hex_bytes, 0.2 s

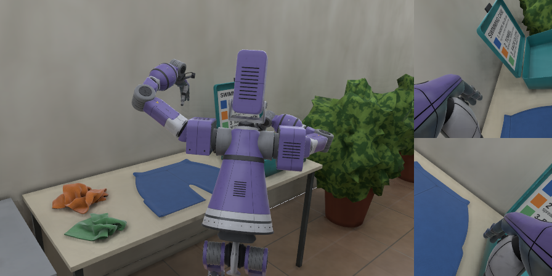R 246 711 1875, -2 100 6, -63 -6 77, 96, tips 15 -12 123, 21 106 124, 4 106 125, -13 107 122. L -107 468 1901, 0 100 0, -16 0 -99, 96, tips 15 12 123, 21 -106 124, 4 -106 125, -13 -107 122. Base. Camera 922, 1 33 94, 100 -3 0

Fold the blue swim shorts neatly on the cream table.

81779D85089383283F000800800800800800800800800800800800800800800800800800800000800800800800800800800800800800800800800800800
